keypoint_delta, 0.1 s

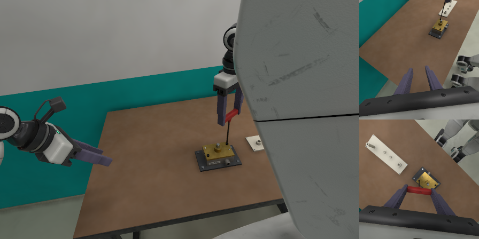R 140 398 520, 0 100 0, -75 0 -66, 77. L -260 404 368, 36 84 40, 74 0 -67, 42. Base. Camera 586, -5 61 79, 100 8 0

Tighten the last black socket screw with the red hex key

R500503500486500500514500500 L500500500 B500500500
